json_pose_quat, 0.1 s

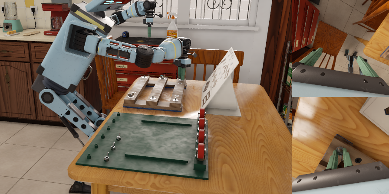R 634 -89 826, 0 0 -100, 55 -84 0, 17. L 448 377 1019, 1 0 -100, 0 -100 0, 110. Base. Camera 367 -1925 1338, 3 94 -33, 100 -2 2
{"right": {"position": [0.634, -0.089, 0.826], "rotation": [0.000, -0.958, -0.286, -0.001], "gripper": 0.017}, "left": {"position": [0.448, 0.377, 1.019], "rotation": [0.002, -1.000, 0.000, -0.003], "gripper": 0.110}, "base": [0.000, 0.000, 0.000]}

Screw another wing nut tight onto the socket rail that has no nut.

{"right": {"position": [0.634, -0.089, 0.825], "gripper": 0.046}, "left": {"position": [0.449, 0.377, 1.019]}}
